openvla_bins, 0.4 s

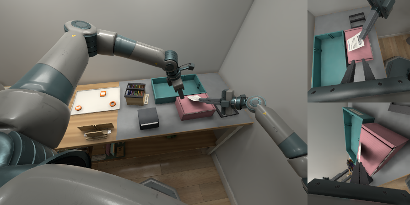R 289 -15 757, -71 -10 69, 10 96 24, 0. L 164 -46 741, 37 51 78, 14 80 -59, 27. Base. Head 21 51. Camera 729, 0 -62 -78

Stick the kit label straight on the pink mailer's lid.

130 149 144 128 128 128 0 187 131 161 127 125 125 53 128 128 128 128 128
